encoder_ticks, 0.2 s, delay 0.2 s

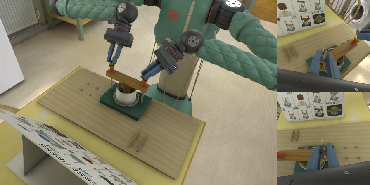R joints 81 43 -71 129 -132 89 70, 717 -79 215, 71 13 -69, 18 -98 0, 16. L joints 80 53 -71 129 -120 59 40, 715 81 215, 59 -52 -61, -66 -75 0, 16. Torso joints 551. Base. Camera 1281 328 704, -65 -31 -69, -50 86 9
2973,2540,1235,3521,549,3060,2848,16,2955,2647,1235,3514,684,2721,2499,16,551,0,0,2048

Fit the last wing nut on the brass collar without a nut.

2973,2539,1234,3520,549,3059,2847,47,2956,2647,1234,3512,689,2723,2494,48,551,0,0,2048
